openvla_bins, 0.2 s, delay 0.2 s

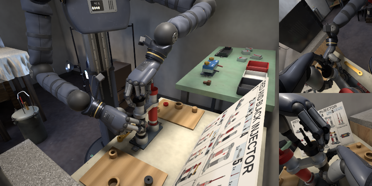R -2 103 590, 73 27 63, 53 38 -76, 31, tips 15 23 124, 24 69 125, 6 69 125, -10 43 56, -22 42 51. L 1 21 550, 7 88 47, 81 -32 49, 47, tips 15 -16 124, 24 -78 126, 6 -77 126, -10 -40 63, -22 -40 59. Base. Camera 475, -6 -88 -47

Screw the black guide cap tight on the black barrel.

128 128 128 128 128 128 41 128 128 128 128 128 128 128 128 128 128 128 128 128 128 128 127 128 128 124 74 99 125 128 128 128 128 128 128 128 128 128 128 128 128 128 128 128 128 128 128
